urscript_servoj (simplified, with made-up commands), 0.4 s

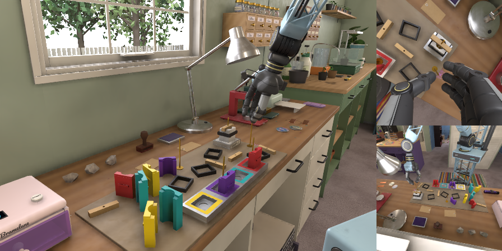R joints 19 38 2 98 21 34 -5, 802 -169 136, 26 15 -95, 86 -49 16, 14, tips 0 -20 176, 30 18 178, 0 17 178, -30 17 178. Torso joints 471. Camera 32 463 415, 86 -40 -32, -42 -91 1
servoj([0.3317, 0.6563, 0.0337, 1.7031, 0.3652, 0.5967, -0.0929])
rq_move(232)
set_thumb([0.000, -0.020, 0.176])
set_index([0.030, 0.018, 0.178])
set_middle([0.000, 0.017, 0.178])
set_ring([-0.030, 0.017, 0.178])
set_torso([0.471])

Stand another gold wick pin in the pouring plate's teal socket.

servoj([0.3360, 0.6895, 0.0424, 1.7013, 0.3708, 0.5659, -0.1036])
set_ring([-0.030, 0.018, 0.178])
